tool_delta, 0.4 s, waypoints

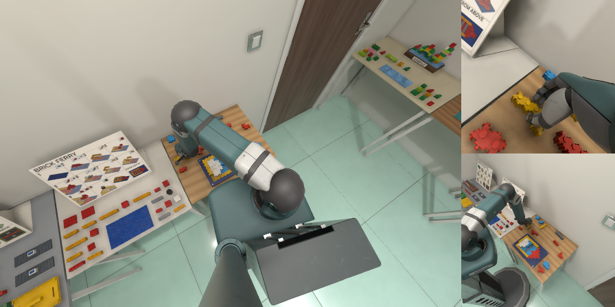R -308 965 431, -14 98 -10, -61 -1 79, 32, tips 15 24 124, 21 71 126, 4 70 125. Base. Camera 994, 0 91 42, 100 0 0

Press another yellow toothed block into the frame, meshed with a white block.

R499500507500500500499t500502500i500497499m500497500 B500500500
